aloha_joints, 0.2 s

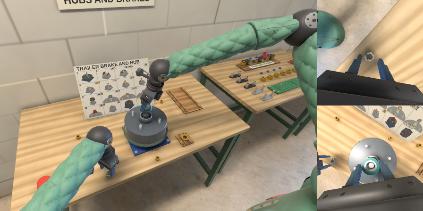R joints 135 4 -118 99 -56 52 34, 679 242 218, 21 21 -96, 70 -71 0, 51. L joints 118 87 -113 131 93 -92 -12, 524 467 47, 0 0 -100, 82 57 0, 46. Torso joints 495. Base. Camera 98 456 757, 68 -33 -66, -39 -92 6
[2.051, 1.521, -1.979, 2.291, 1.627, -1.607, -0.202, 0.42, 2.352, 0.074, -2.057, 1.727, -0.980, 0.907, 0.600, 0.46, 0.495, 0.000, 0.000, 0.000]

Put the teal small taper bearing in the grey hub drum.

[2.051, 1.521, -1.979, 2.291, 1.627, -1.607, -0.202, 0.42, 2.350, 0.075, -2.060, 1.732, -0.985, 0.901, 0.603, 0.37, 0.495, 0.000, 0.000, 0.000]
